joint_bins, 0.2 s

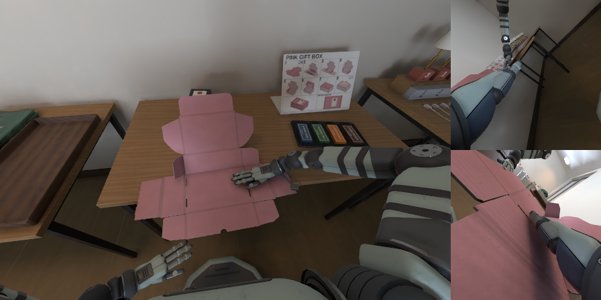R joints 106 53 38 103 3 -35 -118, 432 -155 765, 2 30 -95, 0 95 30, 25, tips 46 87 63, 22 120 81, 4 129 85, -15 122 82. L joints 93 67 -11 141 -48 -7 -156, 194 151 725, 21 -41 -89, -39 80 -46, 24, tips 47 -87 62, 23 -120 82, 4 -129 85, -15 -122 82. Torso joints 630. Base. Camera 126 -8 1360, 65 -7 -76, -11 -99 0

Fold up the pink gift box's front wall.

128 128 128 128 128 128 128 31 128 128 128 128 128 128 129 127 128 128 126 130 99 111 177 127 127 156 140 76 128 128 128 128 128 128 128 128 128 128 128 128 128 128 128 128
